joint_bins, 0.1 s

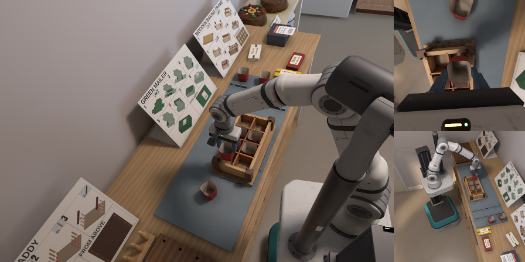R joints -70 19 111 0 50 84, 217 444 156, 0 0 -100, 23 97 0, 55. Torso joints 512. Base. Camera -346 292 1033, 56 26 -79, 23 -96 -15

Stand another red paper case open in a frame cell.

128 132 130 128 122 128 120 128 128 128 128
